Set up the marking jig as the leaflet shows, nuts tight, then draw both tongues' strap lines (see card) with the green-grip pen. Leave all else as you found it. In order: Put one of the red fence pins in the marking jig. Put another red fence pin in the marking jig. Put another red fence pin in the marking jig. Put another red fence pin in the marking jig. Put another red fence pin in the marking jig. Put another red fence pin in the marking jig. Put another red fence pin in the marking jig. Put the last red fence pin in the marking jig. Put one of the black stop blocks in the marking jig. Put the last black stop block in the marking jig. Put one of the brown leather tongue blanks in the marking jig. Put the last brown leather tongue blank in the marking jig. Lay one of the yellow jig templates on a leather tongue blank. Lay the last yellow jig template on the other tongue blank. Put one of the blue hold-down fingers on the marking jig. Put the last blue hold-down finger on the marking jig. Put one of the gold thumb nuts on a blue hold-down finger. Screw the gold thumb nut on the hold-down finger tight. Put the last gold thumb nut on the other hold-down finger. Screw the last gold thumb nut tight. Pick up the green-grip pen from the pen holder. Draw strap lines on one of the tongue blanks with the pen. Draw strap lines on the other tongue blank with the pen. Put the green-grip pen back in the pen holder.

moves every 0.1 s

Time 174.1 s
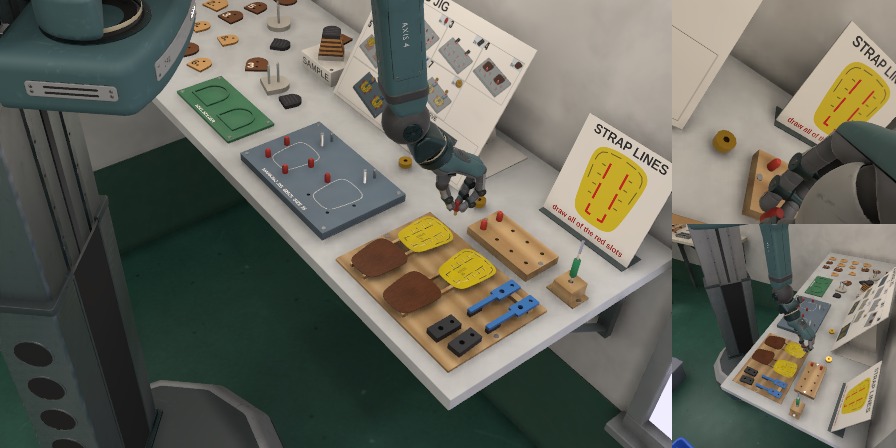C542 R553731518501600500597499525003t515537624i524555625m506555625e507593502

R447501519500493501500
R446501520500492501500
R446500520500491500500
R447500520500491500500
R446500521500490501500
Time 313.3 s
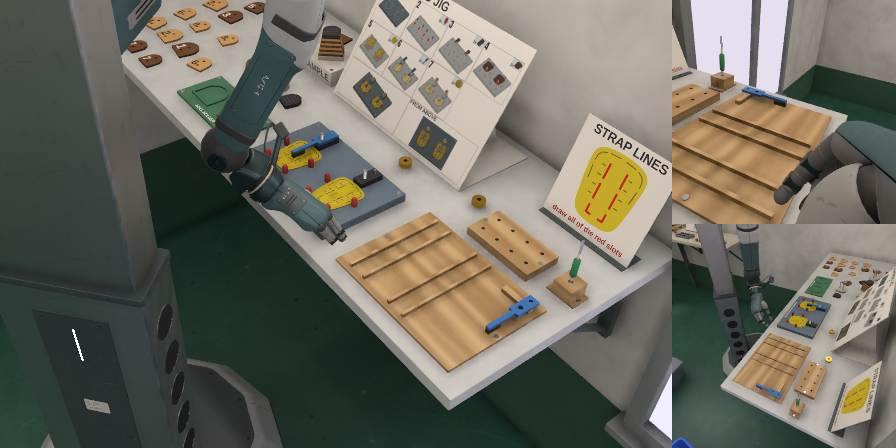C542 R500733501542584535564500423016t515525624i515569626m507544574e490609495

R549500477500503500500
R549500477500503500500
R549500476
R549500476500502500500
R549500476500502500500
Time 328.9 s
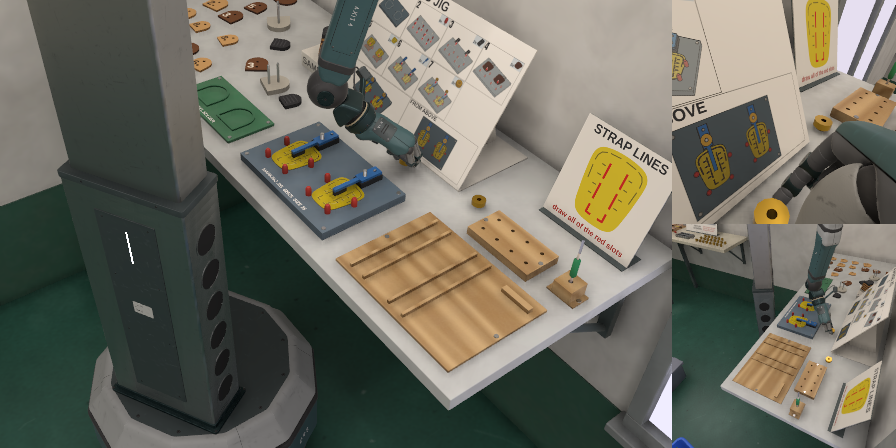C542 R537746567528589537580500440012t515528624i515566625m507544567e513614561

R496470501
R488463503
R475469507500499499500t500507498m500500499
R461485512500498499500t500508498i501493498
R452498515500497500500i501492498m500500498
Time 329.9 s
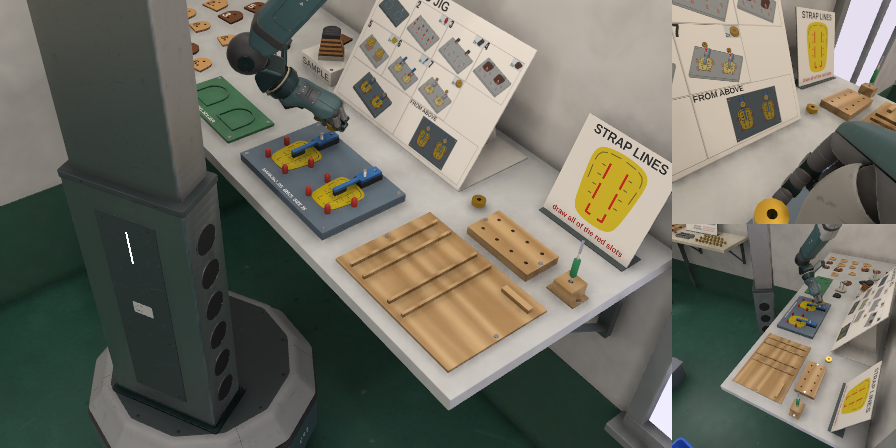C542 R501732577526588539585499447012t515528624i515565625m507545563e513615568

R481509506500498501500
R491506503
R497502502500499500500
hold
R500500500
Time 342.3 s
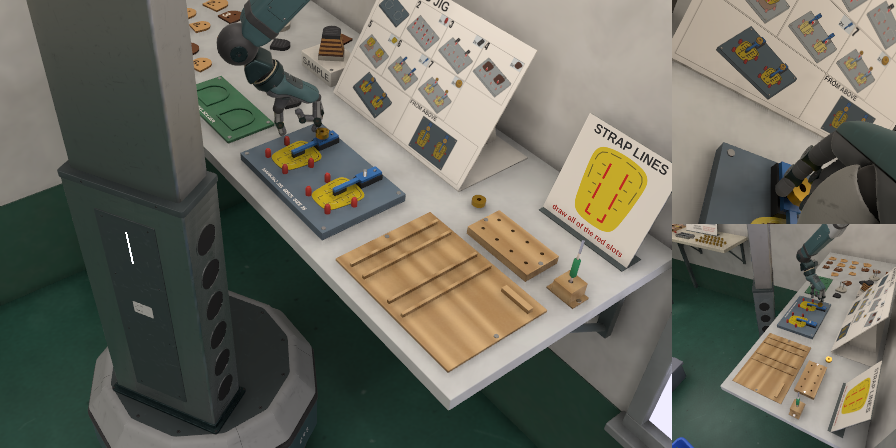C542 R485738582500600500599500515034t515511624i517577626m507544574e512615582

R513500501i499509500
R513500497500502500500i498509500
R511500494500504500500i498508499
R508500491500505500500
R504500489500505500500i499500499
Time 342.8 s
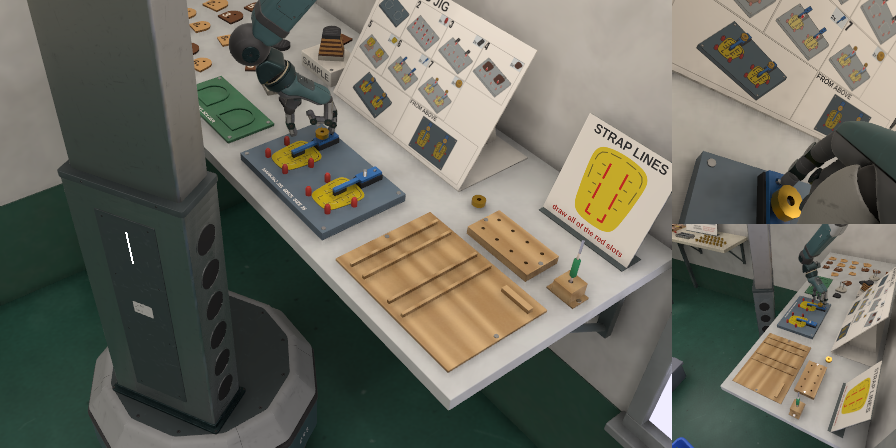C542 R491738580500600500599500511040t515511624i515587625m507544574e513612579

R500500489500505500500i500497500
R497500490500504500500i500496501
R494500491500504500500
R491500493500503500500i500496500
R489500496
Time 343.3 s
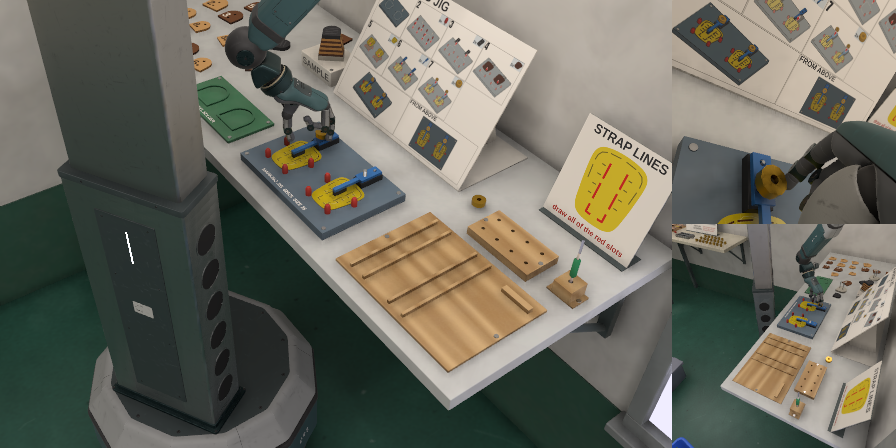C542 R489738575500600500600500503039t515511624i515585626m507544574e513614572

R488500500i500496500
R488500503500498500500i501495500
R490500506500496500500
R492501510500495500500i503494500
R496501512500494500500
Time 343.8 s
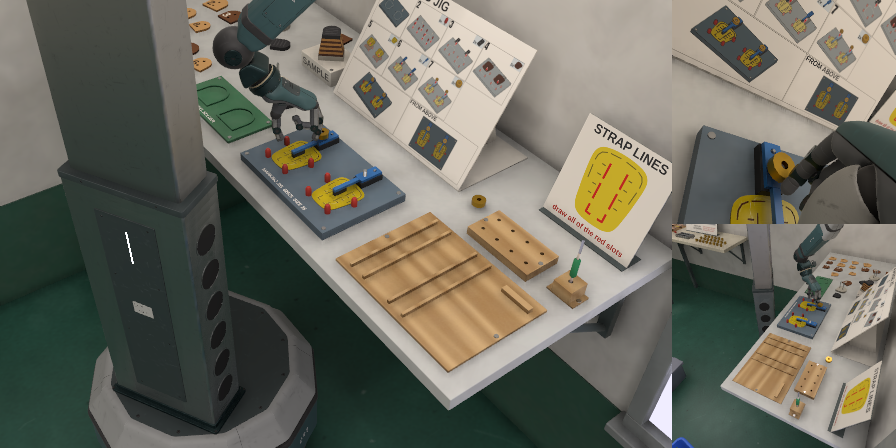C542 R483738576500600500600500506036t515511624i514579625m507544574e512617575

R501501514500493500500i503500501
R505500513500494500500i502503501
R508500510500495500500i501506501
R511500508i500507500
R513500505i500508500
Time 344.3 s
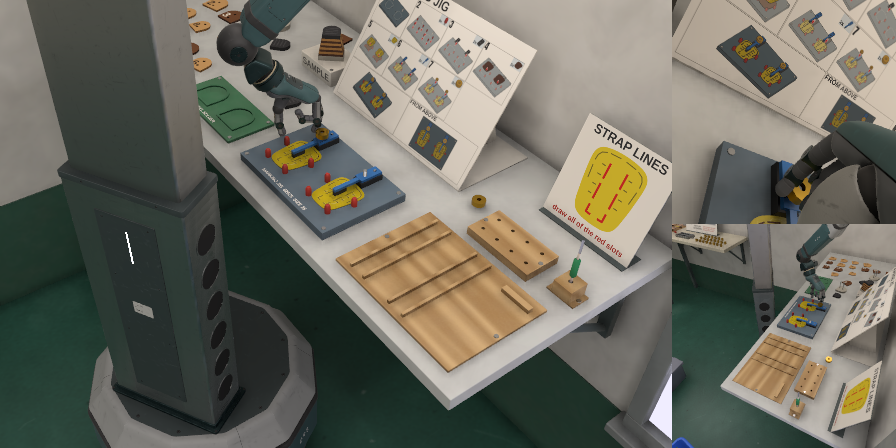C542 R485738582500600500599500515034t515511624i517577626m507544574e512616582

R514500501i499509500
R513500497500502500500i498509500
R511500494500504500500i498508500
R508500491500505500500
R504500489500505500500i498501499
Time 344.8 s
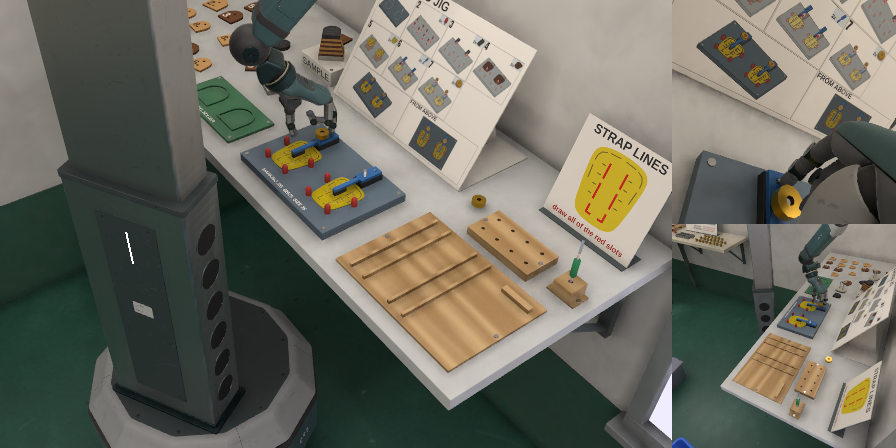C542 R490738581500600500599500512039t515511624i516587626m507544574e513613579

R500500489500505500500i499497500
R497500490500504500500i500496500
R494500491500504500500
R491500493500503500500i500497500
R489500496i500496500
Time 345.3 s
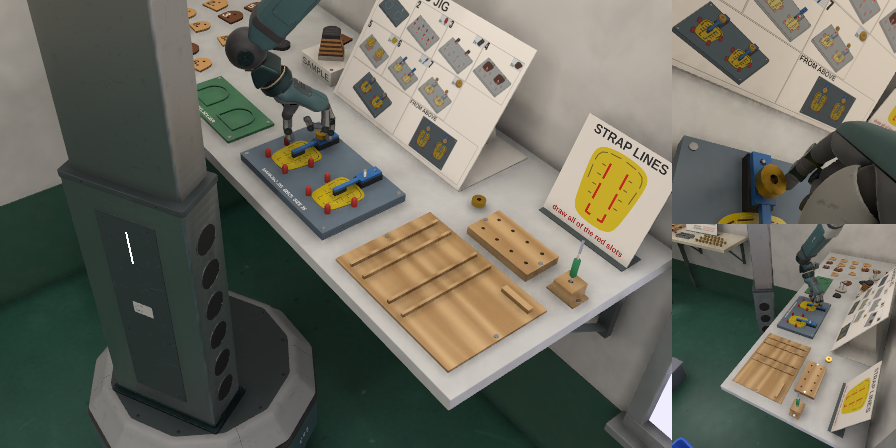C542 R489738575500600500600500503039t515511624i515585625m507544574e513614572

R489500500
R489500503500498500500i501496500
R490500507500496500500i502495500
R492500510500495500500
R496500512500494500500i504496500
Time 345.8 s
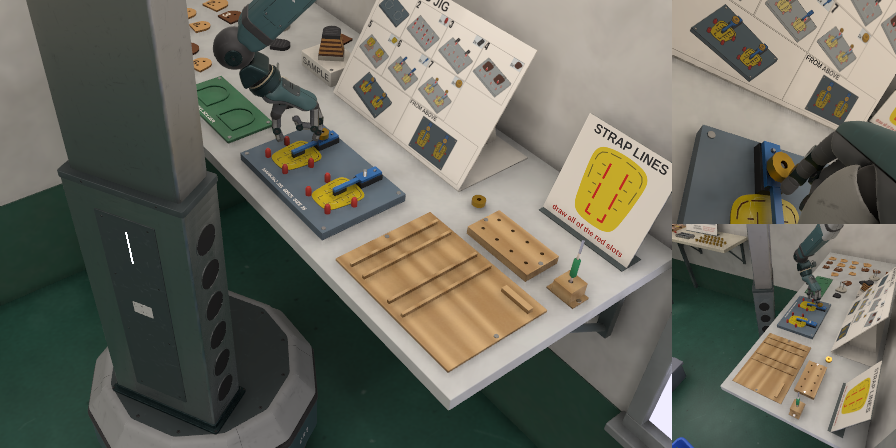C542 R483738576500600500600500506036t515511624i514580625m507544574e512617575

R501501514500493500500i503500500
R505501513500494500500i502503501
R508501511500495500500i501506501
R511500508i500507501
R513500505i500508500
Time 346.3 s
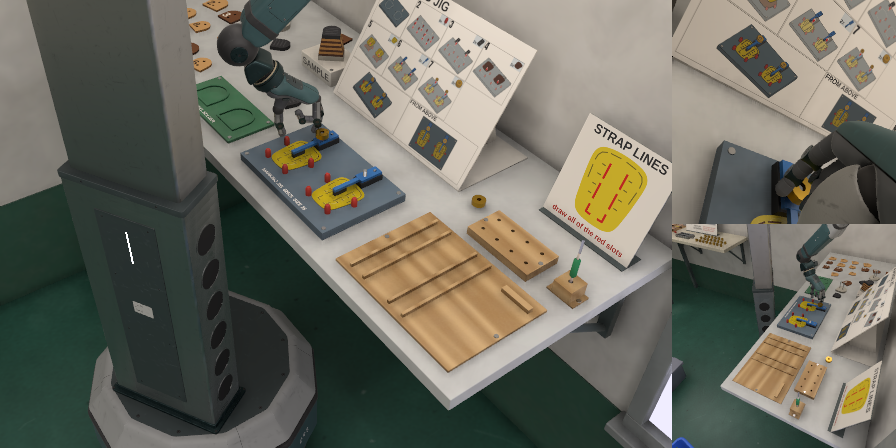C542 R485738582499600500599500515034t515511624i517577626m507544574e512616582

R514500502i499509500
R513500498500502499500i498509500
R511500494500503499500i498508500
R507500491500505500500
R504500489500505500500i498500499
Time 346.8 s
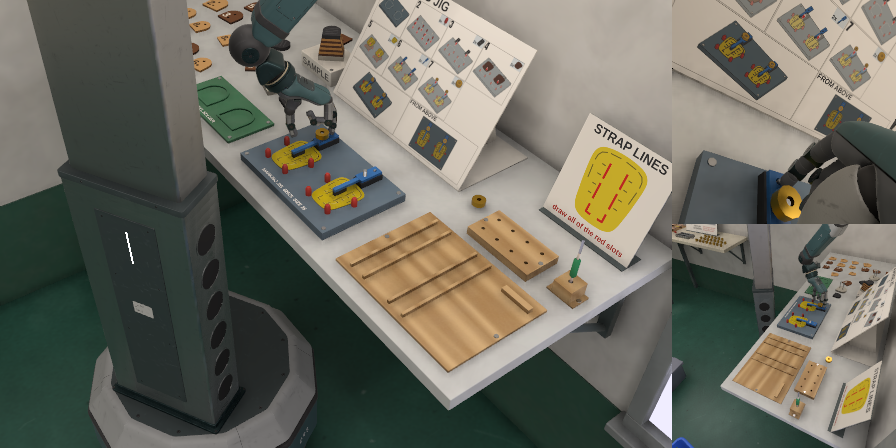C542 R491738580500600500599500511040t515511624i516587626m507544574e513613579

R501500489500505500500i499496500
R497500490500505500500
R493500491500504500500
R490500493500503500500i500497500
R489500496i501496500
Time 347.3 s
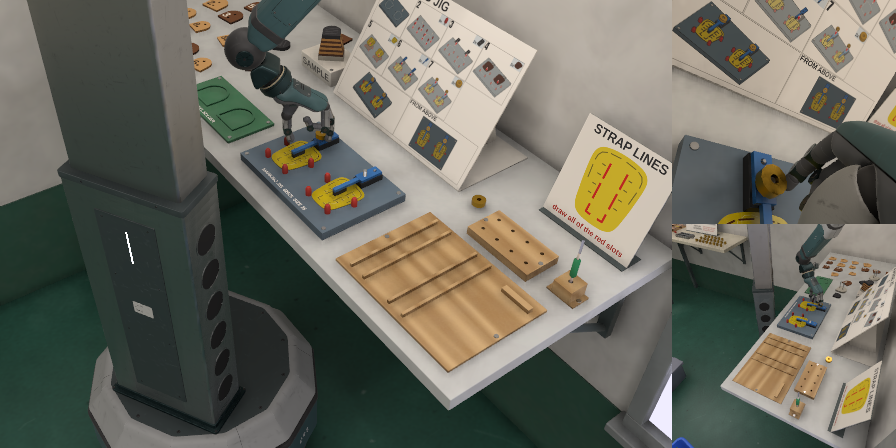C542 R488738575500600500600500503039t515511624i514585626m507544574e513615572

R489500500500500500500
R489500503500498500500
R490500507500496500500i502495500
R492500510500494500500
R497500512500494500500i504496500
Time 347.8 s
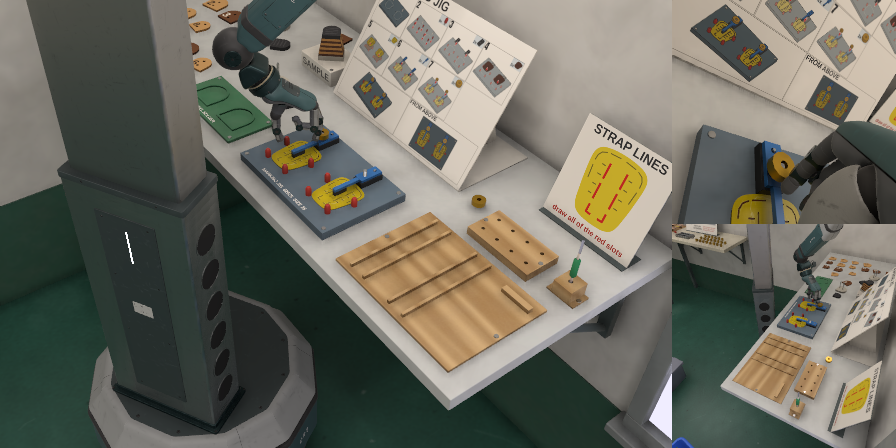C542 R483738576500600500600500506036t515511624i513580625m507544574e512618575

R501501514500493500500
R505501513500494500500i503503500
R508501511500495500500i502505500
R511500509500497500500i501507501
R513500506i500509501
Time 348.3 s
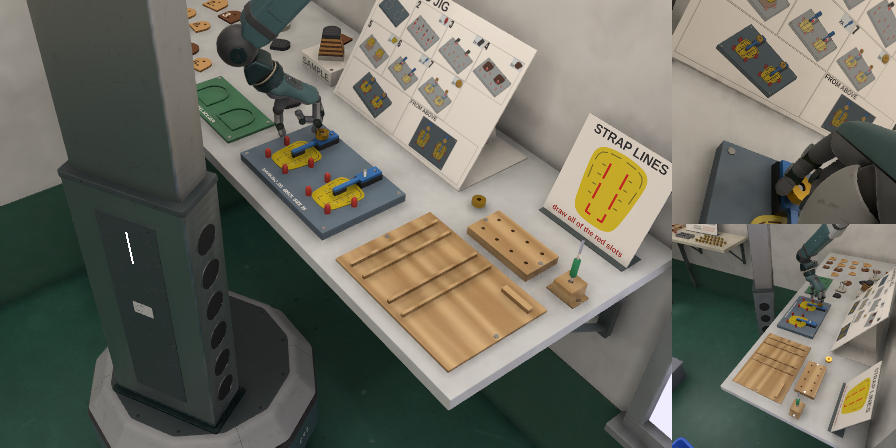C542 R485738582500600500599500515035t515511624i518578625m507544574e512616582

R513500501i499508501
R513500497500502500500i499509500
R511500494500503500500i499505500
R507500491500504500500i498503499
R504500492500504500500i498499500
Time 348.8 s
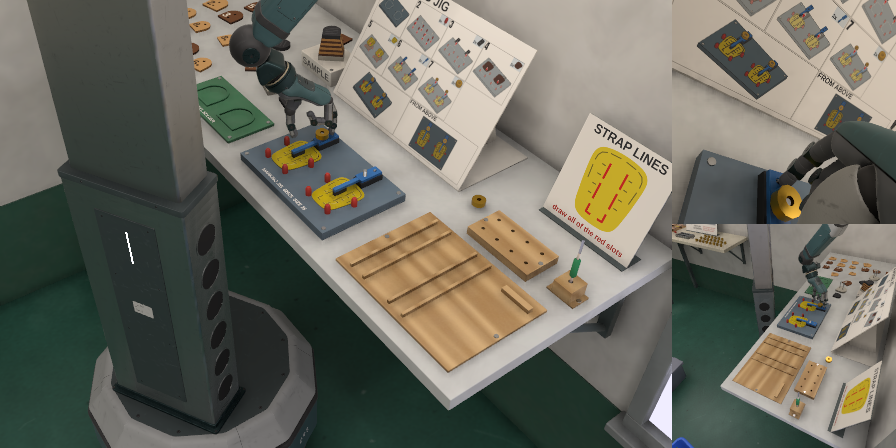C542 R491738580500600500599500511039t515511624i517587626m507544574e513613579

Ri498497500
Ri499496500
hold
Ri500497500
R502500500t500503500i500497500
R507500501499499499500t501511499i501489499m500500498
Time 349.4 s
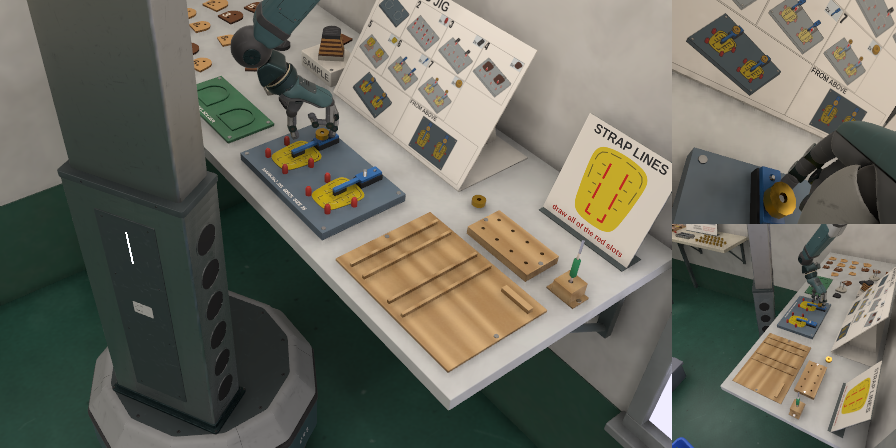C542 R491738579500600500600500509038t515511624i515585625m507544574e513613577

R509500502497495498500t502520498i502480498m500500497
R506500502494491497500t502528494i503471494m500500497
R502500502492487496500t499493501i499505501m500500502
R498500502491486496500i499511501
R498500502490485495500t498482502
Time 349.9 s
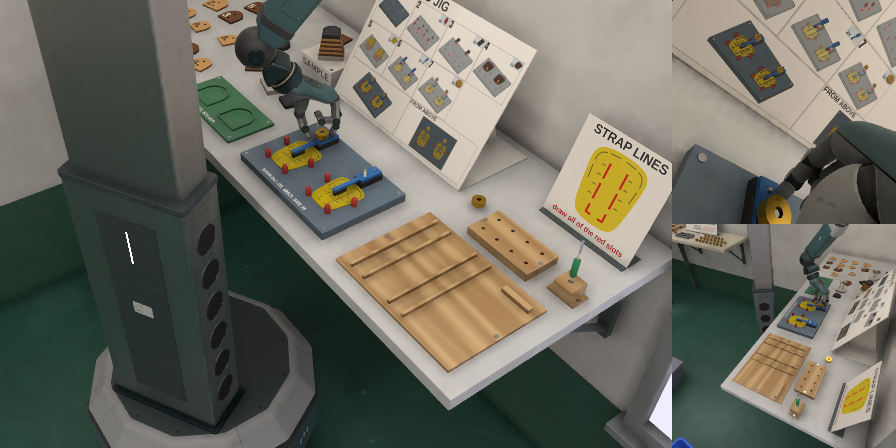C542 R495738579506599491597497524018t516526623i516573625m507544572e513613580

R500500502490485495500t500494500i500503500
R500501502490486495500t500501500i500497500
R500501502490486495500
R500500502490486495500t500505500i500497500
R500500502490486495500t501517498i501486498m500500498
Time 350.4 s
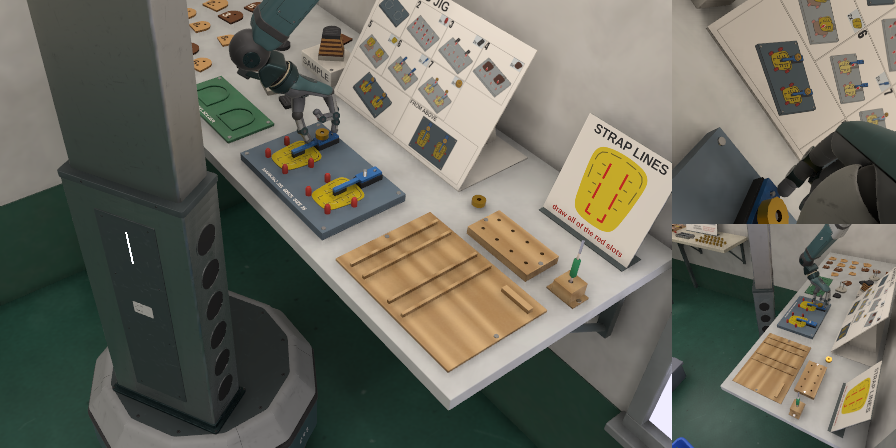C542 R495738580521595475585495552029t515517624i515577626m507544574e511616583

R500501502490486495500t501505499i501494499m499500500
R500501502490487495500t501517496i502482496m500500498
R500501501491489496500t499494501i499504501m500500501
R500501501493492497500
R500500501496495498500t499492502i499509502
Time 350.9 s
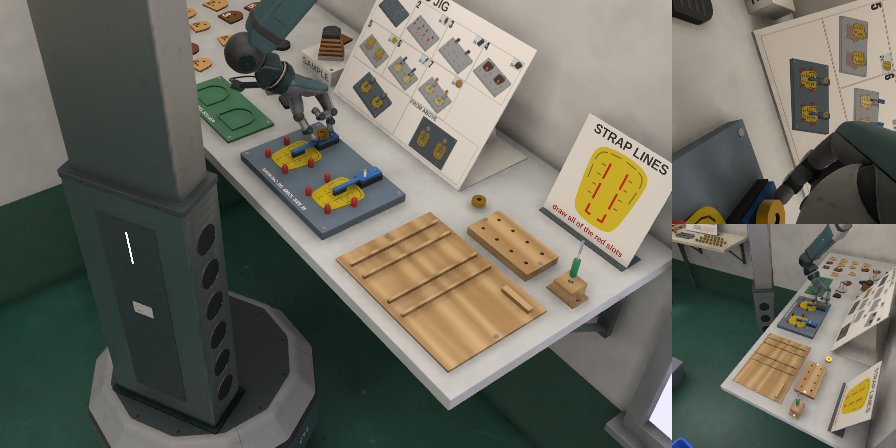C542 R496739580534587466571499570018t515524624i515570625m506544573e510619586

Ri500504500
R500500500t500499500i500501500
Rt500509500i500493500
Rt500514499i500488500
Rt500513500i500487500
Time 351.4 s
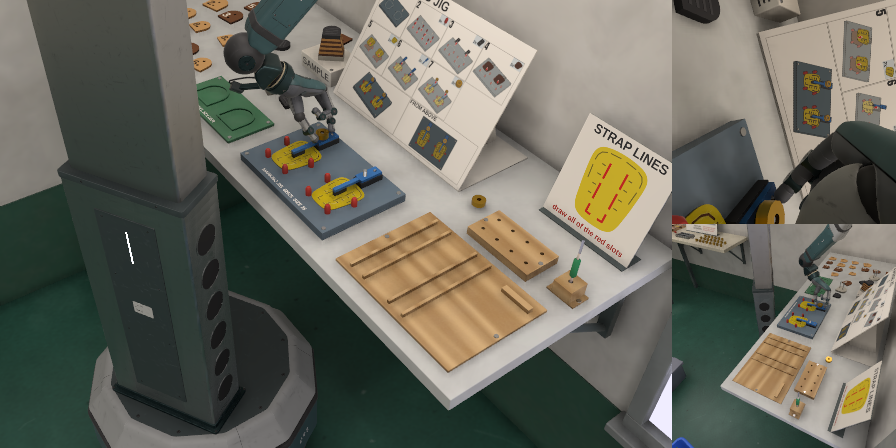C542 R496739580536587465570500571018t515524625i515570626m506544574e510619586

Rt501504499i501496499
Rt501506498i501494498m500500499
Rm500500498
Rt501513497i501491498
Rt501514497i501490498m500500498
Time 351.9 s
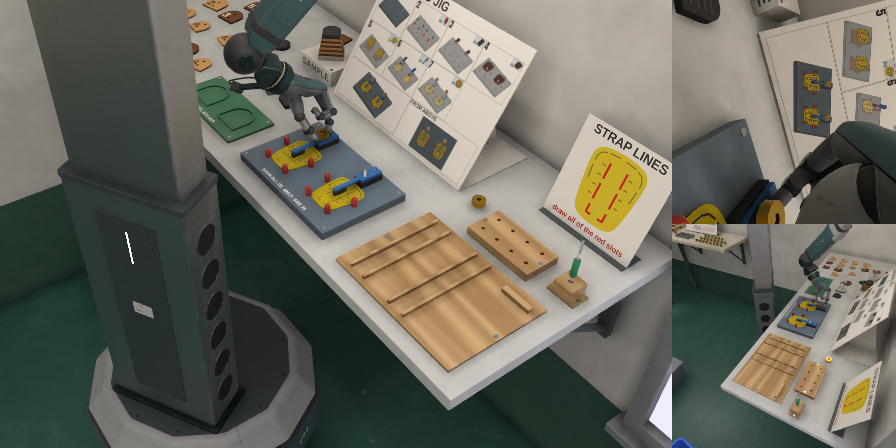C542 R495739580536587465570500571012t515527625i516564625m507544572e510619586

Rt501515497i501490498m500500498
R501499500503505503500i501489497
R502499499507510506500t501516496i502488496m500500498
R503499499509513507500t501517496i502486496
R503499499509514507500t502518495i502486496
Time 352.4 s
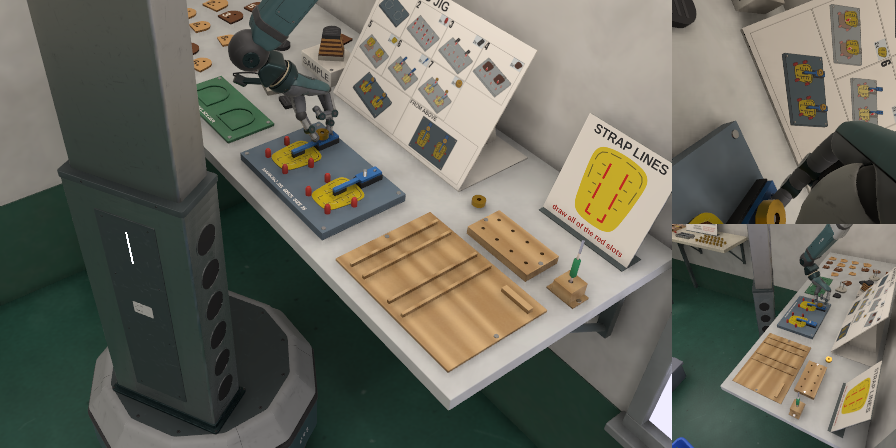C542 R496738580526592469578499562011t514528625i516563625m507544570e511616585

R503499499510514507500
R503499499510515507500t504520494i502484495m500500499
R502499498510515506500t505521494
R502499497510516505500t506523493i502483494m500500499
R502499497510516504500
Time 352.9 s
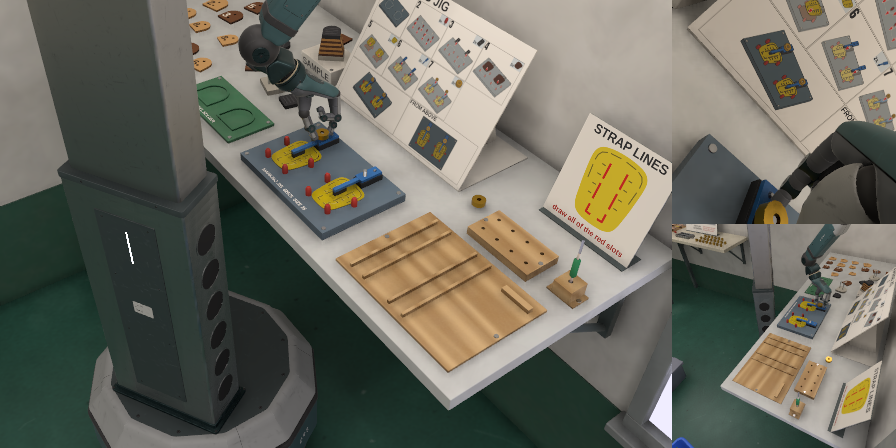C542 R496738580508598482592500539011t512528625i516563625m507544568e513611581

R502500497510516504500t507525492i503482493m500500499
R501500497510516503500
R501499497510515502500t508527491i503480493m500500499
R501500497509515501500
R501500497508513501500t510529490i503478492m500500499
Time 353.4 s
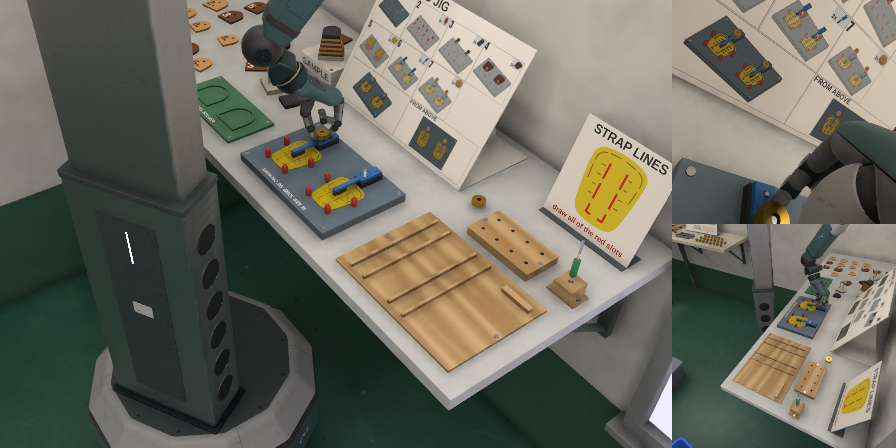C542 R496738580500600499599500511010t511528625i515562625m507544567e513610578

R500500498505508501500
Rt511531489i504477491m500500499
Rt511531488i504476490m500500499
Rt512532487i504475489
R501500499501501500500t512533487i502473488m500500499
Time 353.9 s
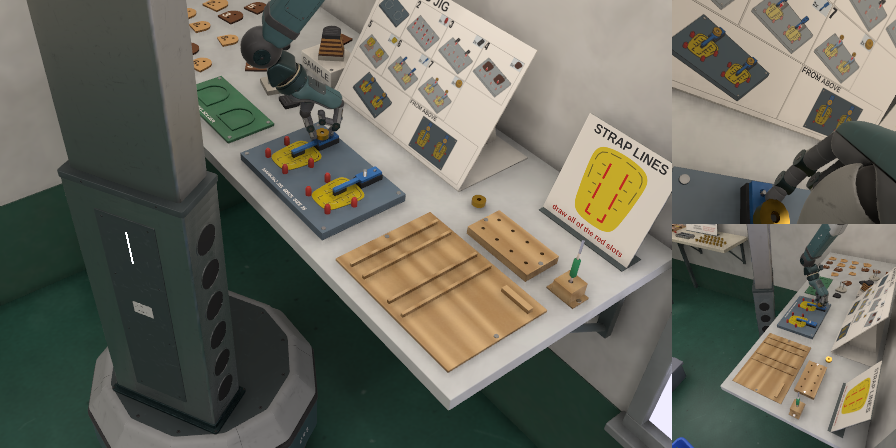C542 R496738579500600503600500504009t511529624i521562626m507544566e513610577

R501500500503505500500i499471487
R501500499506509500500t512534486i504471487m500500499
R500500497508512500500t513536485
R500500497508513499500
R500500497509513499500t513537483i506470486m500501499
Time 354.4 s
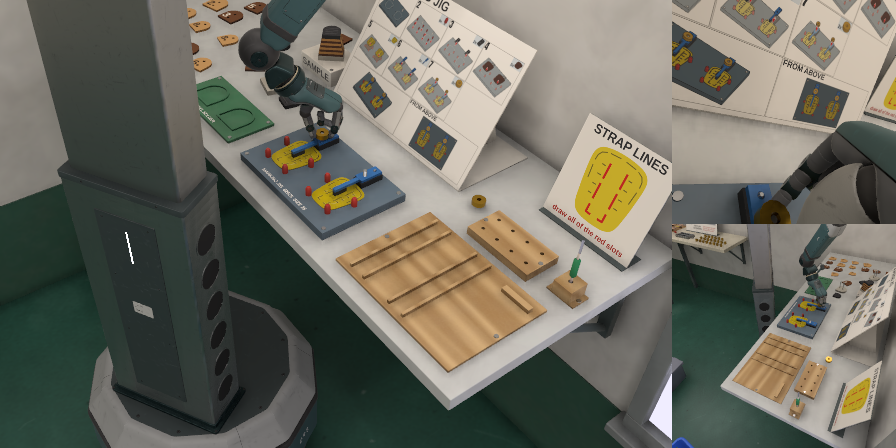C542 R496738579501599512600500491010t512529625i515563625m507544565e513612575

R500500497509513498500
R500500497509513498500
R500500497507511498500
R500500498504507499500t515537483i506469485m500500499
hold
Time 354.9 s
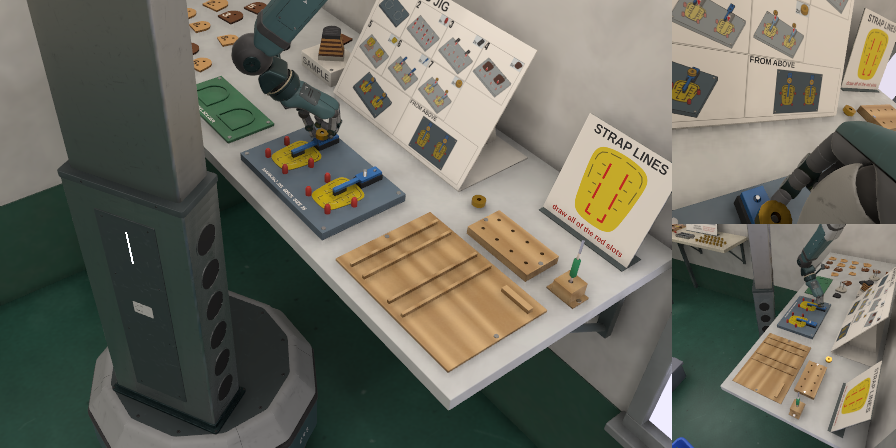C542 R496738579508596526595501470010t511529624i516563625m507545564e513615573

hold
Rt512529489i504476490
R500500498t504510498i501492498
Rt500499500i500501500
Rt500497500i500503500
Rt500496500i500505500
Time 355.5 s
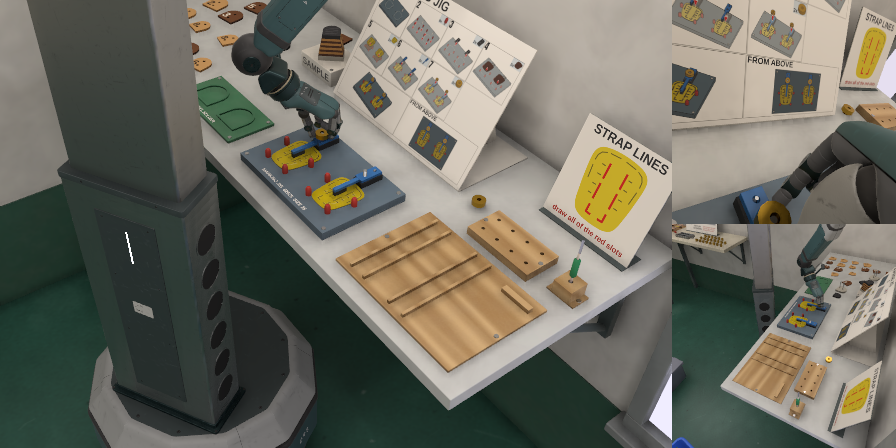C542 R496738579508596526595500470014t510527625i515565625m507545563e513615573

Rt503490500i500511500m500499505
Rt504492500i500509500m500500506
Rt504496500i500504500m499500506
Rt502501500m499500506
Rt501502500
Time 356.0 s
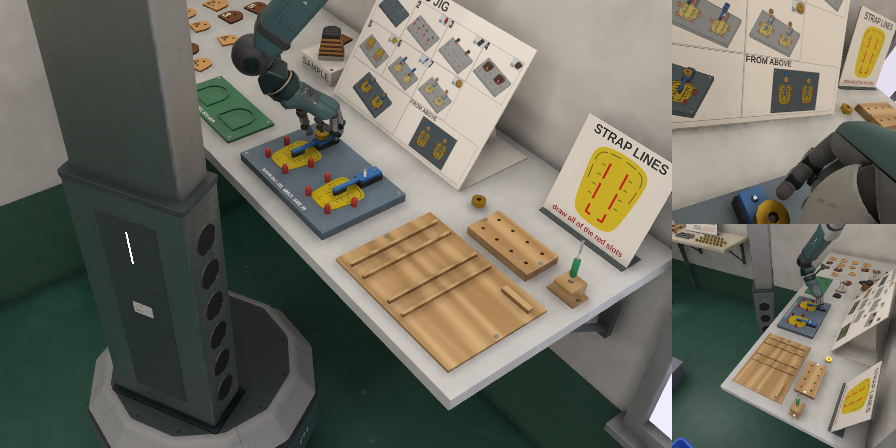C542 R496738579508596526595500469025t514519625i515574625m506545570e513615572

R500499500m500500502
R500492500m500500502
R500485500
R500483500
R500484500m500499501
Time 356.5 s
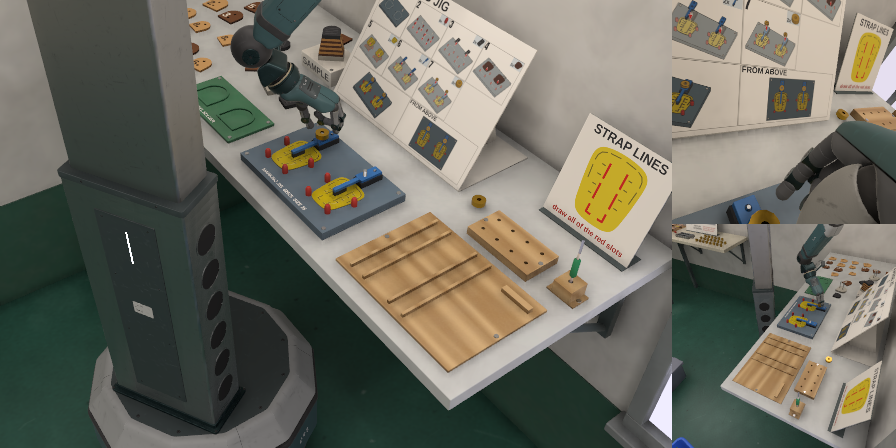C542 R496733579508596526595500469024t514520625i515574625m506544574e514611572

R500490501
hold
hold
hold
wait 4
B499500503
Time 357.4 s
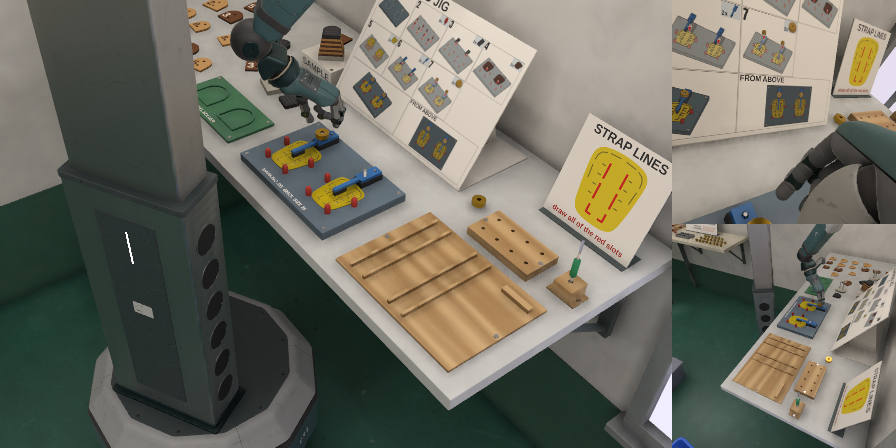C542 R496731579508596526595500469023t514520625i515574625m506543575e514608573

B496500510
B491500522
R499500500500500499500 B486500534
B481499546
R500500500500500500500 B477499556
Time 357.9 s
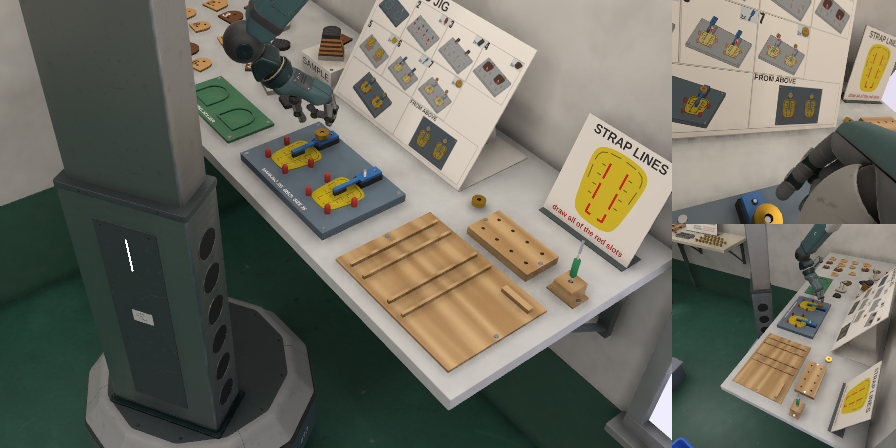C542 R491731580506596527598500478023t514520625i515574625m506543575e510609576

B473498564
B471498570
B468498575
B467497579
B466497582
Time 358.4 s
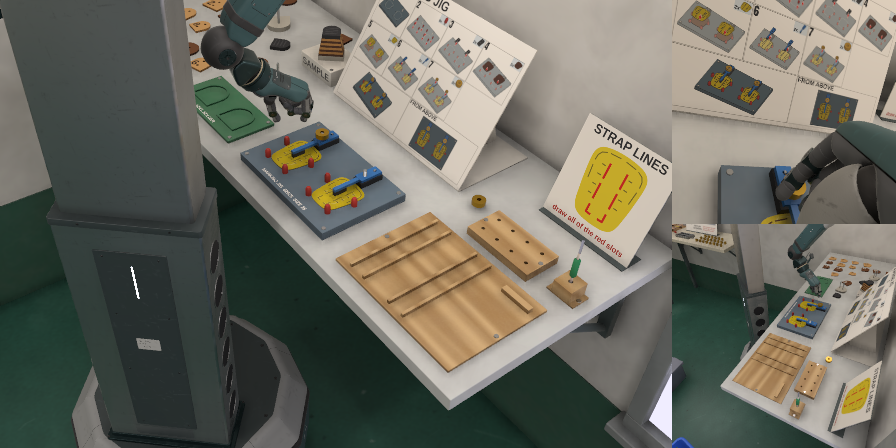C542 R480731582500596528600500501023t514520625i515573625m506543575e497609582

R499500501 B466497581
B466497578
R500500500500500500500 B468497575
B470498569
B472498563
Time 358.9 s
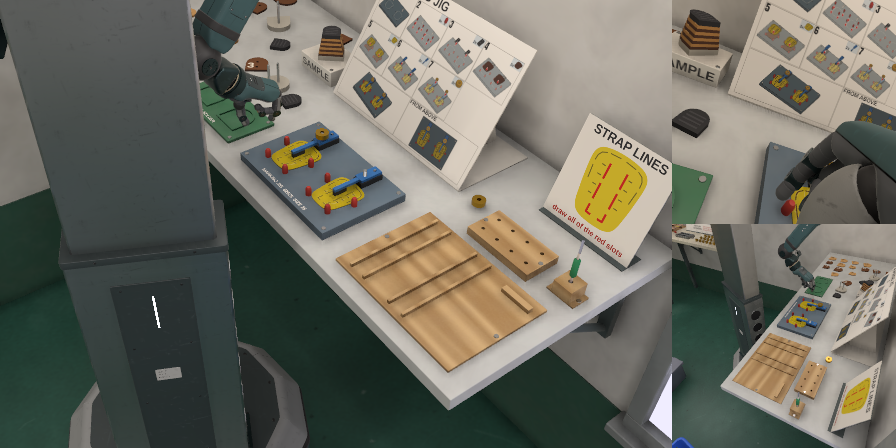C542 R463731580491596526595500532023t514520625i515573625m506543575e481609585

B476498555
B480498547
B485499534
R501500501 B489499523
B494499513
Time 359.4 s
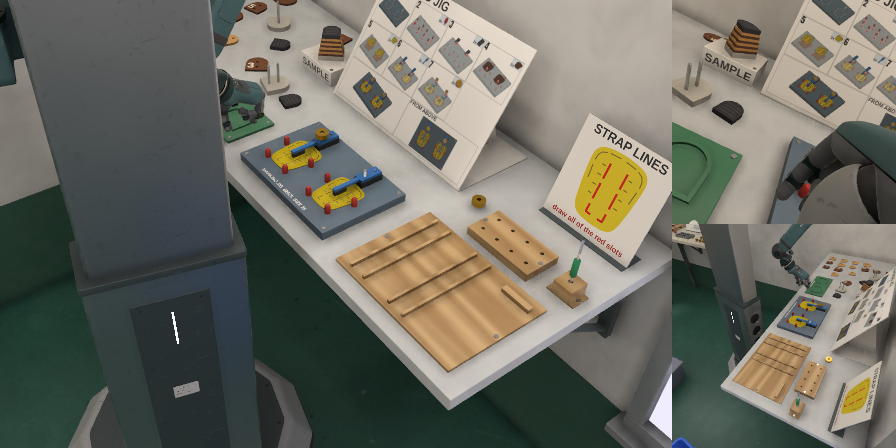C542 R455731577487596525589500547023t514520625i515573625m506543575e472609585

B494499502
B485499490
B470500478
B456501466
R502499496 B447501461
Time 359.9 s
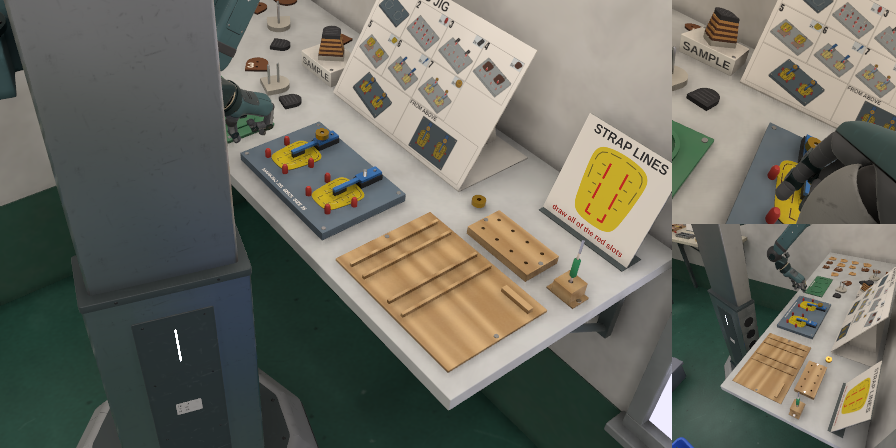C542 R463731564488596525590500543023t515520625i515573625m506543575e480609571

B444502461
B448502462
B457501468
R499500501500500500500 B470501479
B485500488
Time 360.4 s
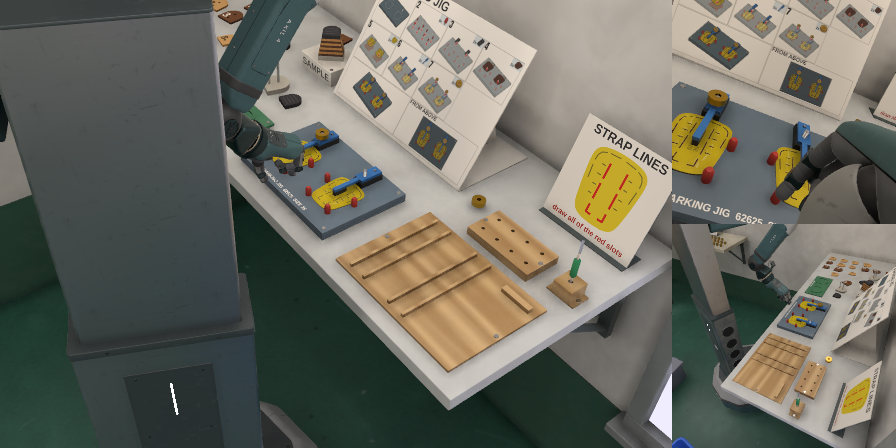C542 R477731535491596527595500532023t515520625i515573625m506543575e495609541

hold
hold
hold
hold
hold
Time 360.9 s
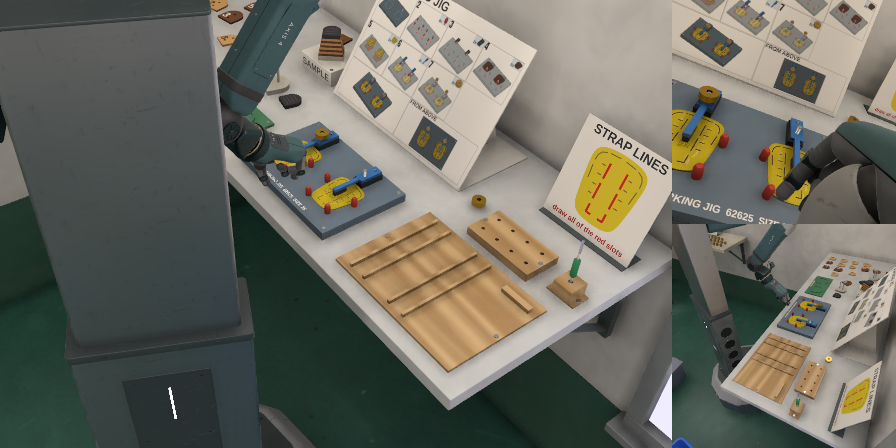C542 R477731534491596526595500531023t515520625i515573625m506543575e495609539

hold
hold
hold
hold
R511500501499501500500
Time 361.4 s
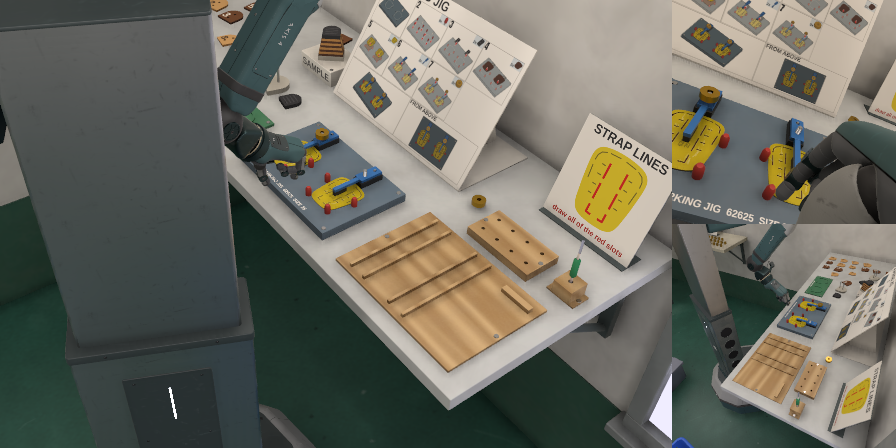C542 R477731534491596526595500531023t515520625i515573625m506543575e495609539

R524500502498503499500
R537500502497504499500
R545499502497504498500
R550499503496503498500
R552500503496502499500
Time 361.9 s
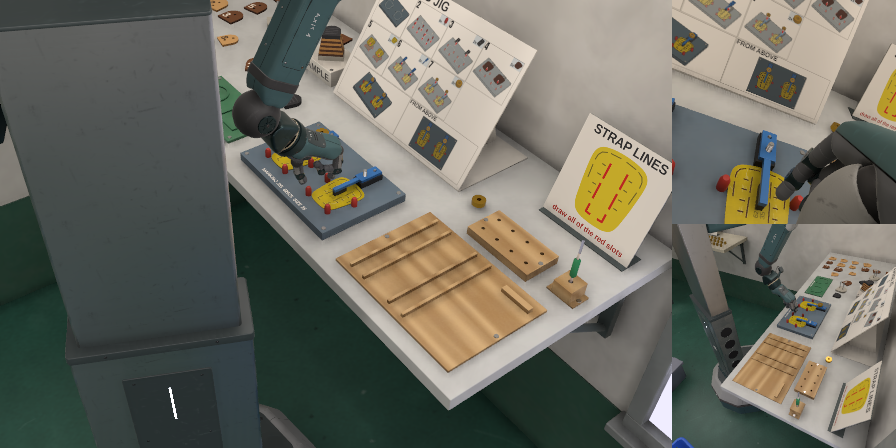C542 R497731535495597522597499525023t515520625i515573625m506543574e502599531

R553500502496502499500
R552499502496501499500
R552498502496500498500
R552499502496500498500
R553500502496499499500
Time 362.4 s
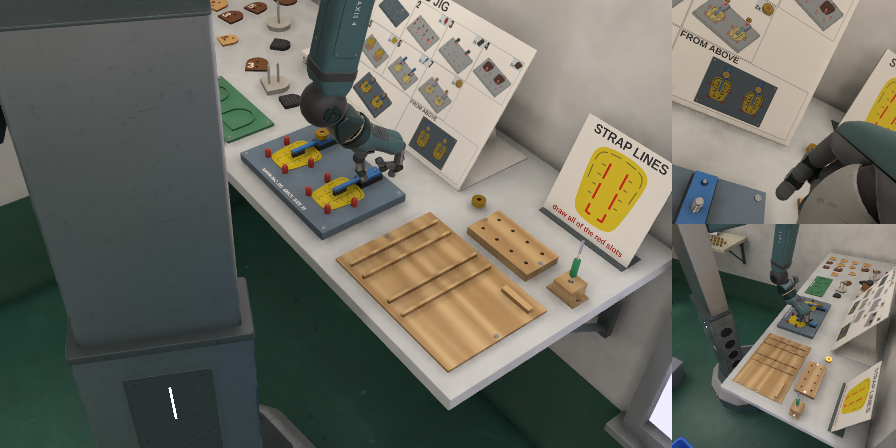C542 R525731537498599515597499524023t515520625i515573625m506543575e506592522

R552500502496499499500
R552499502496499499500
R552498502496498499500
R552499502496498499500
R551501502496497499500
